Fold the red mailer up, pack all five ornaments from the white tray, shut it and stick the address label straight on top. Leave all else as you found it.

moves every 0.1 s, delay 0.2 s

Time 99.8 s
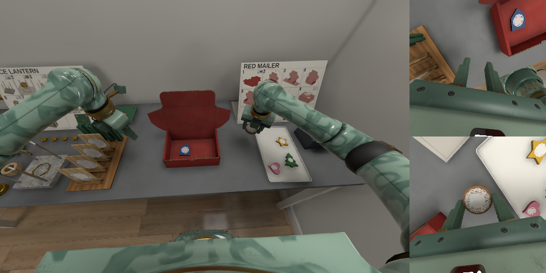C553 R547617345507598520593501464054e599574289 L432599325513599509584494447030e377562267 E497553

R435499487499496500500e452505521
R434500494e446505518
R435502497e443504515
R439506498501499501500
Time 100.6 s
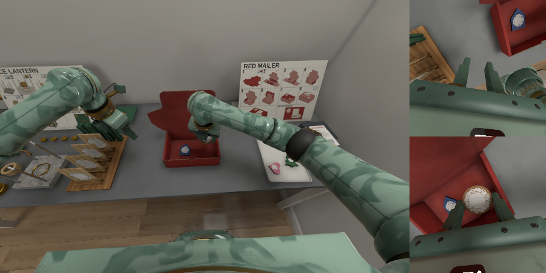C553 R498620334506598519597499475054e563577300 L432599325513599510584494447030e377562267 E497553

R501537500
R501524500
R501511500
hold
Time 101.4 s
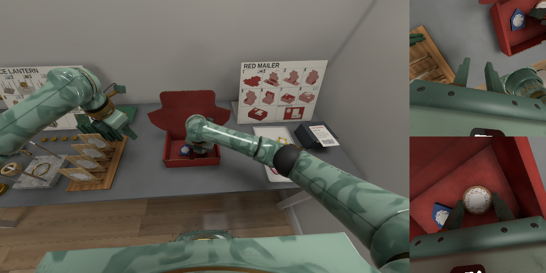C553 R494640333505598520597501475054e558586293 L432599325513599510584494447030e377562267 E497553

R500500500500500500514
R500499500500500500512
R500497500
R500489500
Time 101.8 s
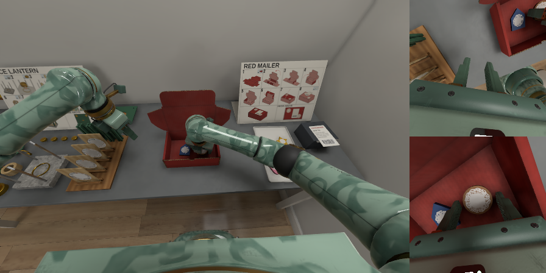C553 R494641333505598520597500475069e558586293 L432599325513599510584494447030e377562267 E497553

R501478500
R500460499
R503446499
R519450500500498499500
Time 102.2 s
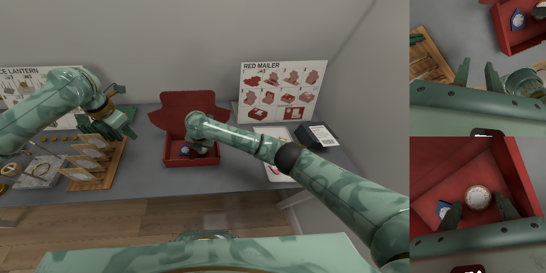C553 R495634333504598520597501475066e559585294 L432599325513599510584494447030e377562267 E497553

R537463501500496499503
R553480501499495500500
R561493501499494500500
R564500501499494499500
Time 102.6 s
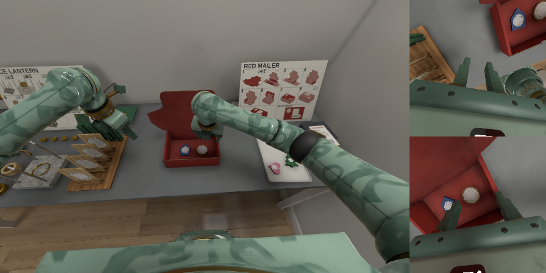C553 R504616334504598521598501479069e567577299 L432599325513599510584494447030e377562267 E497553

R565502500500494499500e554501475
R565503497500495500500e552501469
R565505494500496500500e550499466
R564508491e548495464
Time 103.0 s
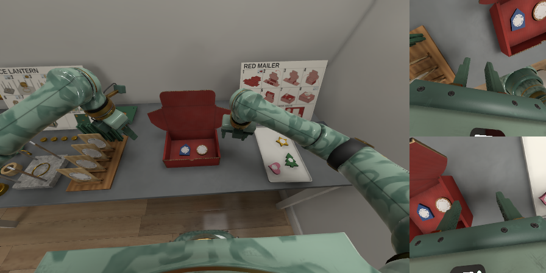C553 R527616334502598521599501487069e590576292 L432599325513599510584494447030e377562267 E497553

R562510488e545492461
R561511486e542488459
R561512484e538484458
R561513484
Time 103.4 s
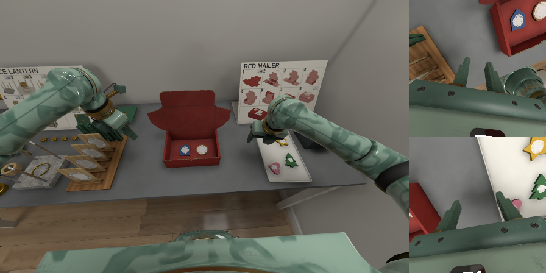C553 R557619330501598521600501490069e611575277 L432599325513599510584494447030e377562267 E497553

R560513484
R560513484500501499500
R557512485
R536507490
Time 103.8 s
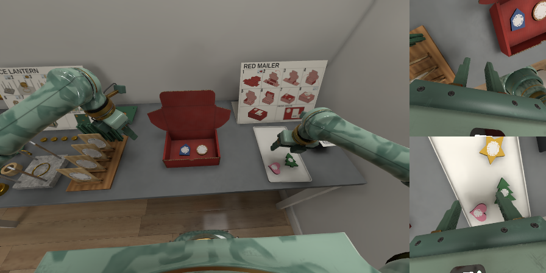C553 R582625324501598521600501490069e626566259 L432599325513599510584494447030e377562267 E497553

R514502496
hold
R499499500
R499502500500500500494
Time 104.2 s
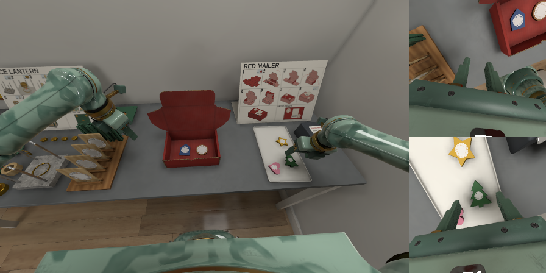C553 R595628321502598521599501489069e633557251 L432599325513599510584494447030e377562267 E497553

R500516499
R500530498
R500532498
R500525499
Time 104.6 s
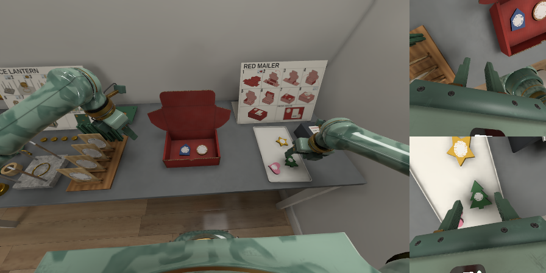C553 R595630321502598521599500489063e632558251 L432599325513599510584494447030e377562268 E497553

R500513499
hold
R500500499
R500500500500500500495
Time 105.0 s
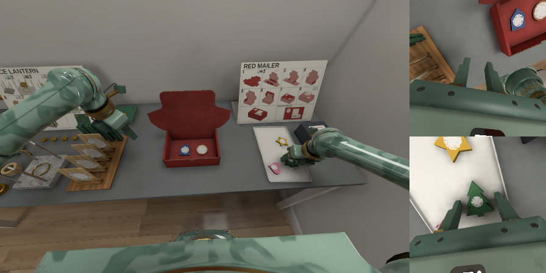C553 R595641320502598520599500489063e630564251 L432599325513599510584494447030e377562267 E497553

hold
hold
hold
R500499499500500500460
R500499499500500500460
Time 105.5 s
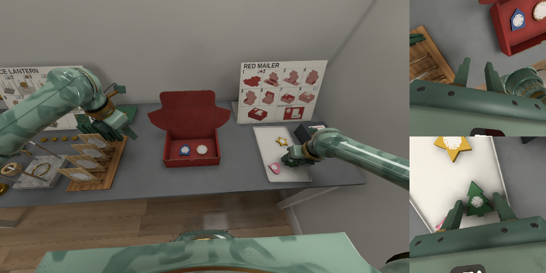C553 R595641320502598520599500489058e630564251 L432599325513599510584494447030e377562267 E497553

R500500500500500500490
R500500500500500500490
R500499500500500500490
hold
hold
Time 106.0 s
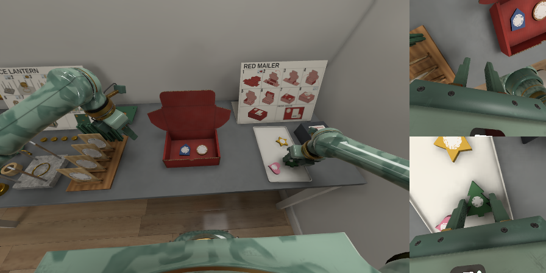C553 R595641320502598520599500489044e630564251 L432599325513599510584494447030e377562267 E497553

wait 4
R491475500
R480452502
R464452507
R449469513
R439481517
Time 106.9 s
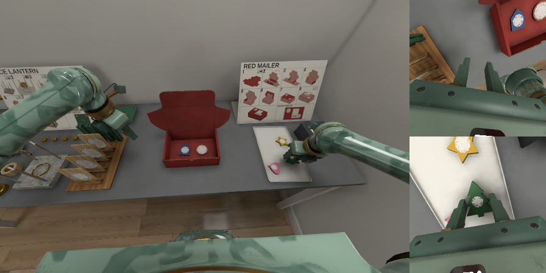C553 R591631321502598521599500489044e631561252 L432599325513599510584494447030e377562267 E497553

R437485519500499500500
R436486518
R436487517
R436489515500499500500
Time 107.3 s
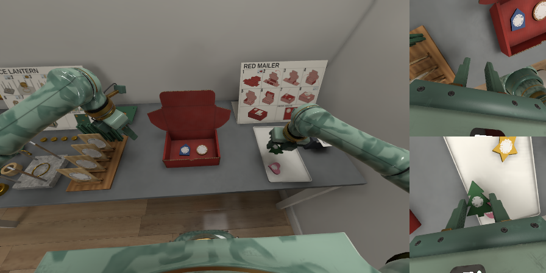C553 R568621327502598520599500490044e620571267 L432599325513599509584494447030e377562267 E497553

R435491512
R434493507
R433496503e447505529
R433498500e445505524
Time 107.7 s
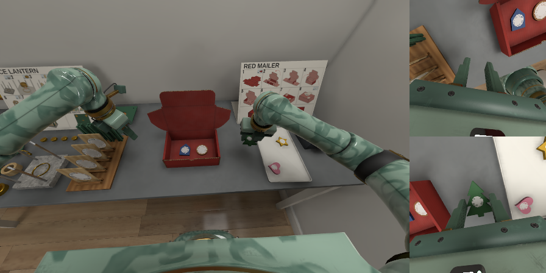C553 R541617334502598520600500491044e601576286 L432599325513599510584494447030e377562267 E497553

R434499499501501501500e444503520
R434500498e443501516
R433500497e441499511
R433500496500500501500e439497506
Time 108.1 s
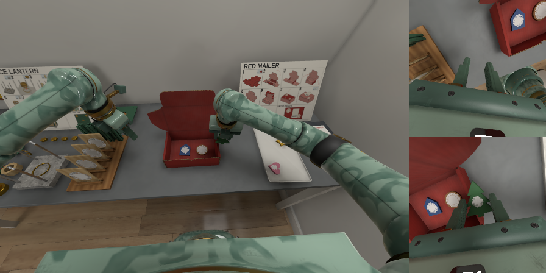C553 R513616334503598520600499490044e578577297 L432599325513599509584494447030e377562267 E497553

R436503496
R446515497
R460529498
R479542499
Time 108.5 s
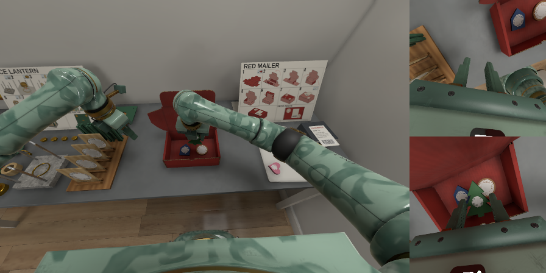C553 R485616333503598520599499490044e552576300 L432599325513599510584494447030e377562268 E497553

R493546500
R500538500
R501526500
R502514500
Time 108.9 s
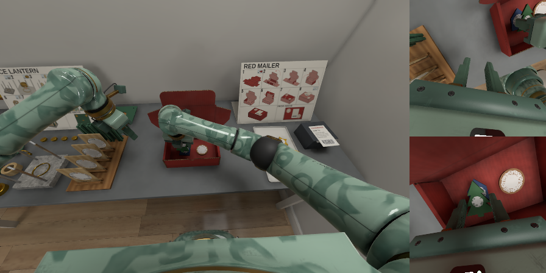C553 R474629332503598520599499490044e540580295 L432599325513599510584494447030e377562267 E497553

hold
hold
R501500499500501500500
hold
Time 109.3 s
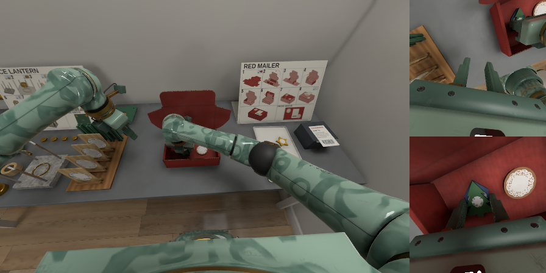C553 R474638333502598521599500490044e540582293 L432599325513599510584494447030e377562267 E497553

hold
R500499500
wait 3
R500498499500500500514
R500494499500500500513
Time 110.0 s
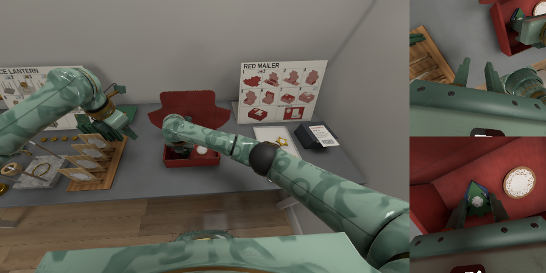C553 R474638332502598521599500489044e540582293 L432599325513599510584494447030e377562267 E497553

R500482500
R500466500
R507454500500501500503
R519449500500503500500e519484515
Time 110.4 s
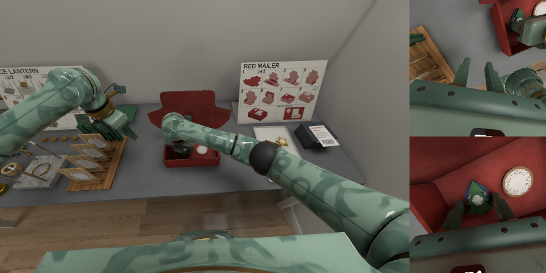C553 R474635332502598521599500489057e541582294 L432599325513599510584494447030e377562267 E497553

R537460501500506500504
R555480502499509499500
R567495503499510499504
R571499503499511499500
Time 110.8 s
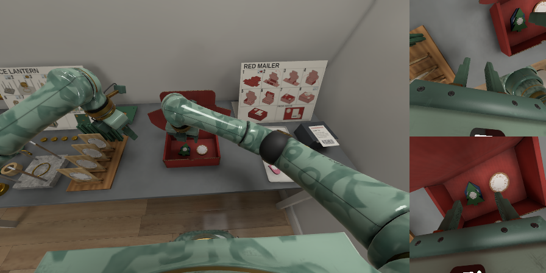C553 R482617333502598521599501485065e549577299 L432599325513599510584494447030e377562267 E497553

R571500502499512500504e560501491
R571501502499512500500e558500486
R571503499499512499503e557498482
R570504495499514499500e555496478
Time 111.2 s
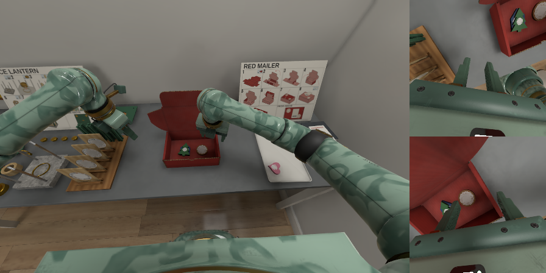C553 R510615334505598520595501470073e574577298 L432599325513599510584494447030e377562267 E497553

R569507487499518499500e553496472
R567511479500521499500
R563515471500524499500
R559518465499526500500
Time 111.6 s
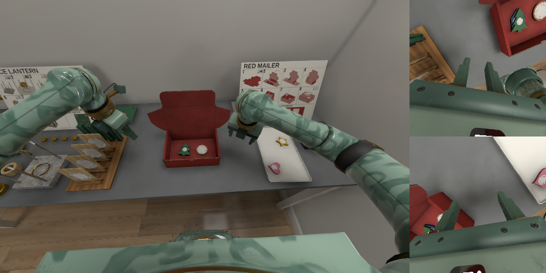C553 R539617332509598518587501451076e597576289 L432599325513599510584494447030e377562267 E497553

R557519462499527500500
R557519460499527499500
R544515468499521499500
R522507484500511500500
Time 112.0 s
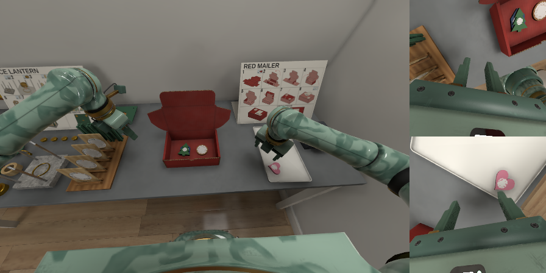C553 R564624319515598514564501424076e617572272 L432599325513599510584494447030e377562267 E497553

hold
hold
R500500500
R500509498499500500495
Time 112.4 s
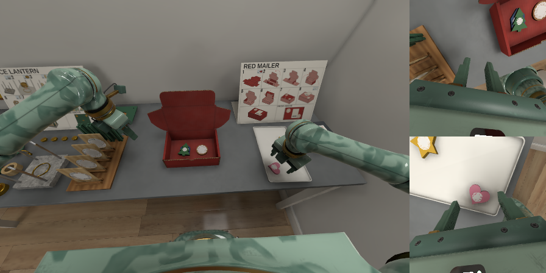C553 R575628311518598511548501412076e624567263 L432599325513599510584494447030e377562267 E497553

R499524497
R499532497
R500529498
R500520499
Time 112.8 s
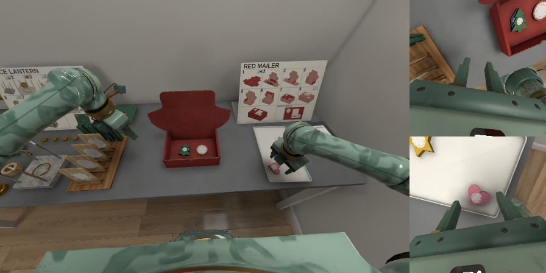C553 R575632311518598509548500412071e623569263 L432599325513599510584494447030e377562267 E497553

hold
hold
hold
R500500499501500500495
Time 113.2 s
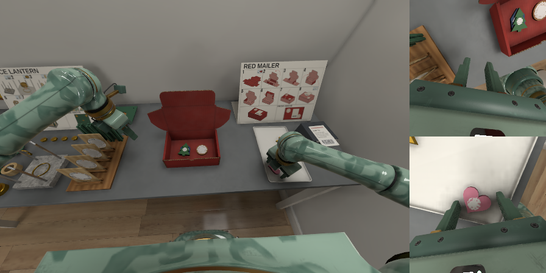C553 R575641310518598509548500412071e622573262 L432599325513599510584494447030e377562267 E497553

hold
hold
hold
R500500500500500500460
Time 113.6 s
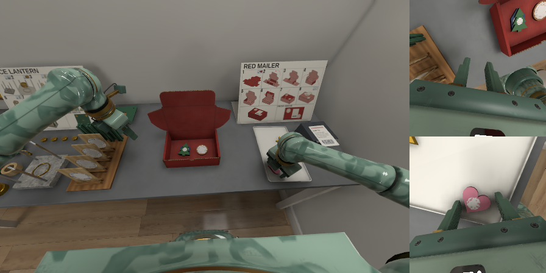C553 R575641310518598510548500412065e622573261 L432599325513599510584494447030e377562268 E497553

R500500500500500500460
R500500500500500500490
R500500500500500500490
R500500500500500500490
